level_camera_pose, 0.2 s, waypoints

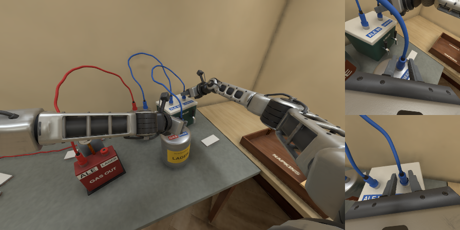R 76 299 681, -61 46 65, 73 0 69, 31. L 35 303 396, 51 50 70, 80 0 -60, 31. Base. Camera 519, 0 56 83, 100 0 0
R519575420439546565573500569031 L509576349551550570580500440031 B500500500

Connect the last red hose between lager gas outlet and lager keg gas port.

R519576420439547565573500569031 L508576349551550570580500441031
